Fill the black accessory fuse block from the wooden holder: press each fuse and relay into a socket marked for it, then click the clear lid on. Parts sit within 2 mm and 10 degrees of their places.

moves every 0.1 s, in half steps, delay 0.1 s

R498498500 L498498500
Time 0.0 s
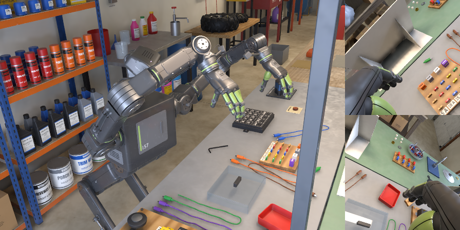C525 R538620508500600501572501431096t515488623i521606624m504606625r487607622l472604602e457595485 L598639583499600499428500569096t515512623i521394624m504394625r487393622l472396602e548628657

B498496500
B492486499
B486476499
B485474499
B491483499
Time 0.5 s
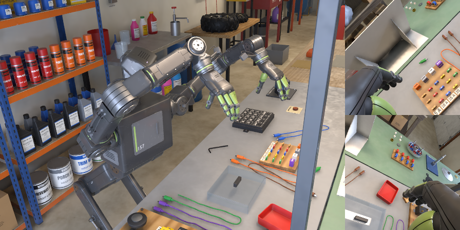C525 R528619505500600501572501431096t515488623i521606624m504606625r487607622l472604602e447595482 L588639580499600499428500569096t515512623i521394624m504394625r487393622l472396602e539628654

hold
R521506507
hold
hold
hold
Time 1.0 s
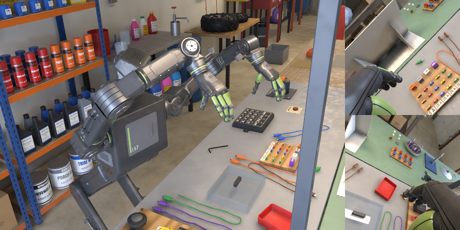C525 R529620505499600501572501431096t515488623i521606624m504606625r487607622l472604602e447595482 L589640580498600499428499569096t515512623i521394624m504394625r487393622l472396602e538628653

hold
hold
hold
hold
hold
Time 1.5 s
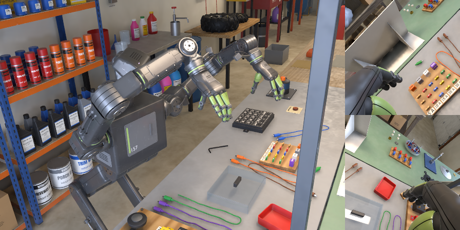C525 R527620505499600501572501431096t515488623i521606624m504606625r487607622l472604602e447595482 L587639579499600499428500569096t515512623i521394624m504394625r487393622l472396602e538628653

Lm500502500
Li498500500m500519499r500511501l500502501
Li496500500m500544485r500542494l502524507
Li495500500m501555462r502563467l506554496
Lm502541456r503551448l507561468
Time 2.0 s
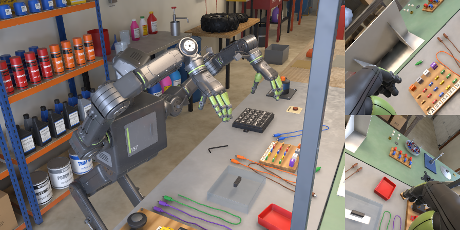C525 R527620504499600501572501431096t515488623i521606624m504606625r487607622l472604602e447595482 L587639579499600500428500569080t515512623i517394624m504439609r488437614l474423609e538628653

Li498500500m502518469l505539455
Lm501504487l501511465
Lm500501494l500499484
Lt500499500i500501500m500500495r500499495l500499494
R497498497 L496502499t500488501i500511501l501500497
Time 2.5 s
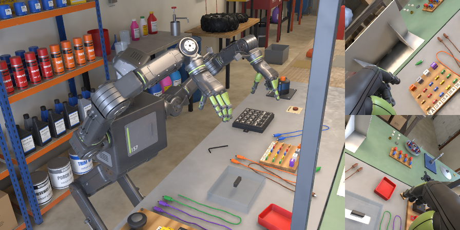C525 R527620504499600501572501431096t515488623i521606624m504606625r487607622l472604602e447595482 L587639579499600499428500569071t515512623i516395624m506456576r490460569l478461561e538628653

R495498497 L499508498t500486501i500512501
R491498494 L499514498500498500500t500485501i500515501r500500499
R488498489 L499516498t500487500i500514500
R485498484 L497518497500498498500t500487500i500513500
R482498481 L497522495500496498500t500487500i500512500
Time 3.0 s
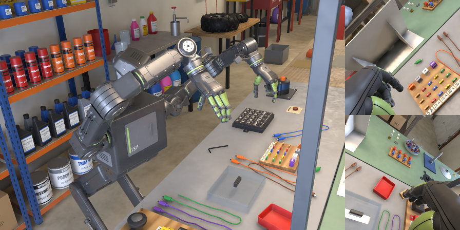C525 R526620503499600501572501431096t515488623i521606624m504606625r487607622l472604602e445595481 L587643579499600499427500568042t515493624i516416625m506456574r490460566l479461560e538631654

R478500480 L500524492t500488500i500512500
R475500477 L502524490500496500500t500490500i500512500
R473498475 L500526490498496500500t500491500i500512500
R472498471 L501528488499494498500t500491500i500511500
R472498471 L502528482500494498500t500490500i500505500
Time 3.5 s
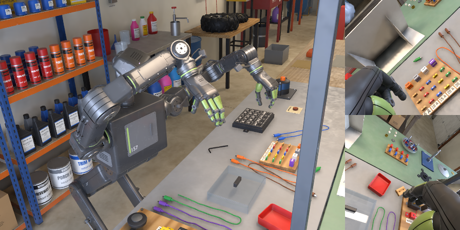C525 R520620497500600501572501431096t515488623i521606624m504606625r487607622l472604602e440596475 L588650577500600499425501566016t515476625i516434626m506456574r490460566l479461560e540636654

R470498470 L501528478500496500500t500500499
R467500467 L502526476500494500500t501486496i502516495m500500499r500500498l500500498
R465500467 L504526474499494498500t500497500i500502500m500500501r500500499l500500499
R465498465 L505524472499494498500t502482495i503516494m500500499r500500499l500500499
R467498465 L505524470499494498500t504468484i506528483m500500497r500500497l500500498
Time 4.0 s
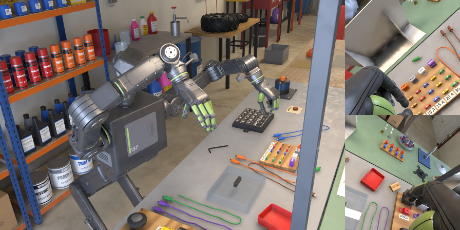C525 R511620488500600501572501431096t515488623i521606624m504606625r487607622l472604602e430598467 L589659570501600498421502561000t516463623i517446624m506456574r490460565l479461559e541634653

R467498467 L506524466500494498500t499504502i498493502m500500501r500500501l500500501
R467498467 L506522465500494498500t499509503m500500501
R467498467 L506520466499494498500i498489503m500500502
R469498468 L504520468499494498500
R470498470 L506520468499492498500
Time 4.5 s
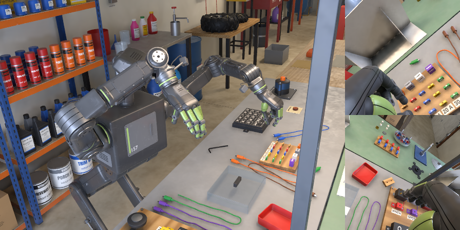C525 R504620479500600501572501431096t515488623i521606624m504606625r487607622l472604602e424601463 L591665562502600498418503557004t515467624i516440625m506456574r490460566l479461560e542627648

R470498472e468506488 L505520470499492498500
R472498473 L504520474498494500500
R473498475 L503520478499494498500
R476500478 L503522480499494498500
R478500480 L500522484500494498500
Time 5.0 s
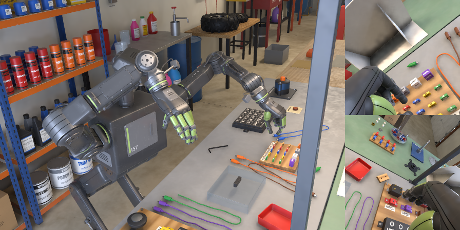C525 R496620472500600501572501431096t515488623i521606624m504606625r487607622l472604602e415604459 L593672554504600498414504551005t515468624i515439625m506456574r490460566l479461560e544620641

R479498483 L499520487
R483498486 L500518492498496500500
R488498489 L499516496498496500500
R491498494 L498516500500496498500
R495498497 L498510500
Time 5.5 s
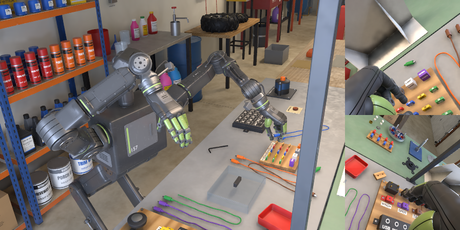C525 R493620468499600501572501431096t515488623i521606624m504606625r487607622l472604602e412606457 L593678552504600498412505548005t515468624i515439625m506456574r490460566l479461560e546619638

hold
R496498499 L498498500
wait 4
R494498499 L496496499
hold
hold
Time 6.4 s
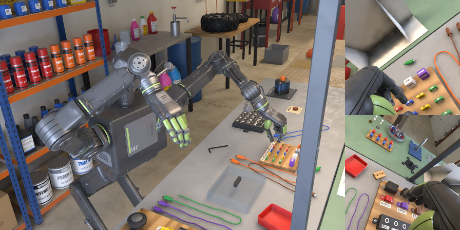C525 R492620468499600501572501431096t515488623i521606624m504606625r487607622l472604602e411606457 L593678552505600498412505547005t515468624i515439625m506456574r490460566l479461560e546619638

hold
L490508500
L484520500498500500500
L480528499
R498498501 L478530499
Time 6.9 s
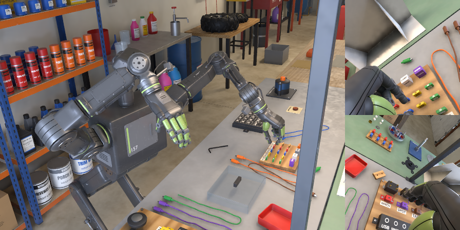C525 R492620468499600501572501431096t515488623i521606624m504606625r487607622l472604602e411606457 L591681552505600497412506547005t515468624i515439625m506456574r490460566l479461560e546620638

L480524499500498500500
L486516499
hold
L496500499
hold
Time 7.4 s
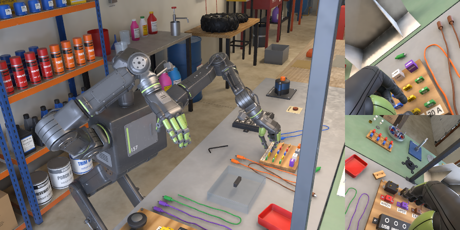C525 R492620468499600501572501431096t515488623i521606624m504606625r487607622l472604602e411606457 L587686552505600497412506547005t515468624i515439625m506456574r490460566l479461560e547621638

hold
L498500500
L498504500500500502500
L498508501
L500510502500500502500
L498510500
L498510500500500502500
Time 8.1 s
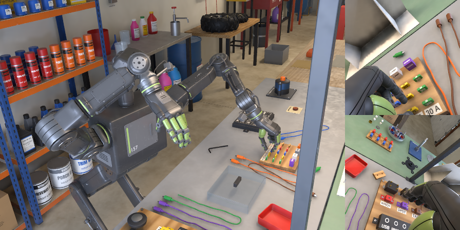C525 R492620468499600501572501431096t515488623i521606624m504606625r487607622l472604602e411606457 L588689552503600497412504547005t515468624i515439625m506456574r490460566l479461560e547622638

L498508500
L498508500
L498508500
L498508500
L498506500
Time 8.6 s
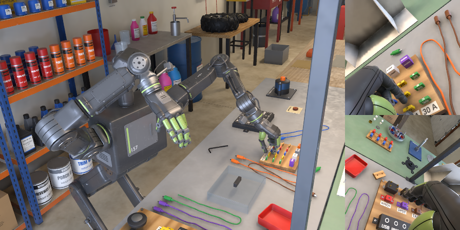C525 R492620468499600501572501431096t515488623i521606624m504606625r487607622l472604602e411606457 L588692552502600497412504547005t515468624i515439625m506456574r490460566l479461560e548623638

L498504500
L498502500
L498502500
L498502500
L498502500
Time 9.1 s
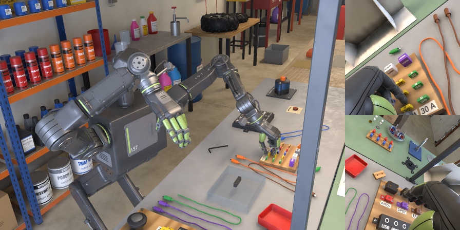C525 R492620468499600501572501431096t515488623i521606624m504606625r487607622l472604602e411606457 L588693552502600497412504547005t515468624i515439625m506456574r490460566l479461560e548624638

L498498500
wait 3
Lt500499500
hold
hold
L498496501
L498496501500502498500t500495500i500503501
L498496501t500495500
Lt500495500i501505500
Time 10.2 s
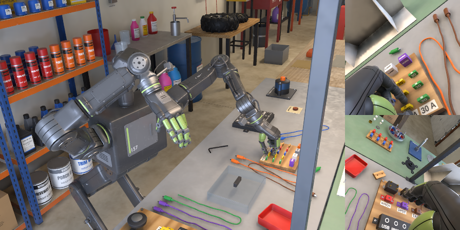C525 R492620468499600501572501431096t515488623i521606624m504606625r487607622l472604602e411606457 L588693552503600497412504547001t515464624i515440626m506456574r490460566l479461560e548624638

Lt500495500i501507500
Lt500496500i501506500
Lt500498500
Lt500495498i501506497m500500499r500500499l500500499
Lt501491496i502510496m500500497r500500497l500500497
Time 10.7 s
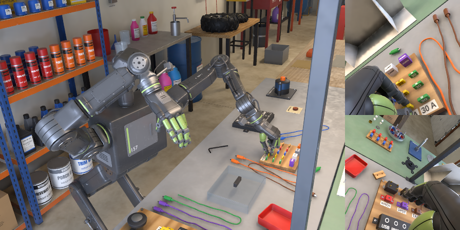C525 R492620468499600501572501431096t515488623i521606624m504606625r487607622l472604602e411606457 L588693552503600497412504547000t515462625i516445627m506456574r490460566l479461560e548624638

Lt501489496i501511496l501500497
Lt501489496i501511496m500500497r500500497
Lm500500497r500500497l501499497
Lm500500497
Li502511496m500500497r500500497
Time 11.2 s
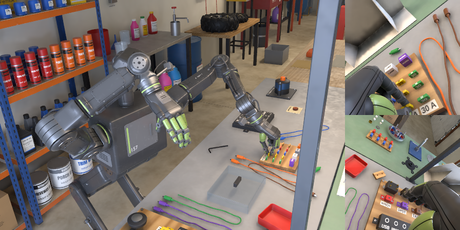C525 R492620468499600501572501431096t515488623i521606624m504606625r487607622l472604602e411606457 L588693552503600497412504547000t515460624i516445626m506456569r490460561l479460555e548624638

L498496500m500500497r500500497l500500498
L498490500
L498480501m500500497r500499497l500500498
L497462505
L497448514m500500497r499499498l500499499
L495438540
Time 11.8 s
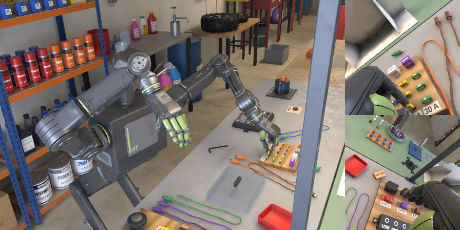C525 R492620468499600501572501431096t515488623i521606624m504606625r487607622l472604602e411606457 L588687553503600497412504547000t515460624i516445626m506456565r491459557l479460552e546623641

L492442566502498500500
L490460566t502490497m500499499r500498499l500499499
L491480555e496608544
L493492546
L494494542502502500500e518672492
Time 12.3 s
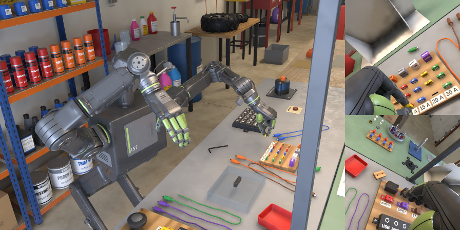C525 R492619468500600501572501431096t515488623i521606624m504606625r487607622l472604602e411606457 L586677568504600497412505547000t515461624i516445626m506455563r490457556l478458551e543648654

L493492556e508670475
L491498582e483640484
L487500598e468604494
L487500604e458568513
L487502606e448546529
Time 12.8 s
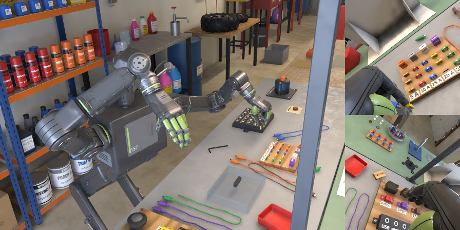C525 R492620468499600501572501431096t515488623i521606624m504606625r487607622l472604602e411606457 L585676587504600496412505548000t515461624i516445626m506455563r490457556l478458551e539682651

L489504604e444530536
L490508602e440522537
L490512601e435518538
L491522582e436516534
L494532558e447520522
